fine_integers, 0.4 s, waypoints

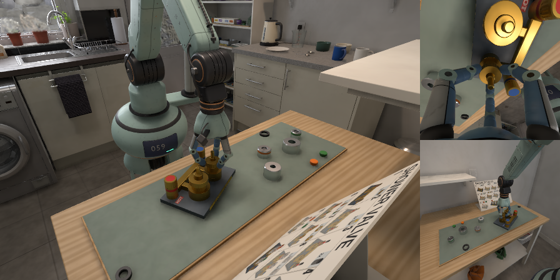R 420 48 82, -1 0 -100, -96 -30 1, 37, tips 0 -26 146, 22 16 146, -23 13 146. Base. Camera 901 -203 469, -77 39 -51, 46 89 -2
42025,4782,8229,25251,-18627,-109,3737,0,-2601,14626,2221,1595,14619,-2307,1348,14626,0,0,0

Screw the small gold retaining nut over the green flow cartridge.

42038,4726,8119,25324,-18527,-114,5102,0,-3305,14626,2805,1724,14611,-2903,1684,14638,6,4,0
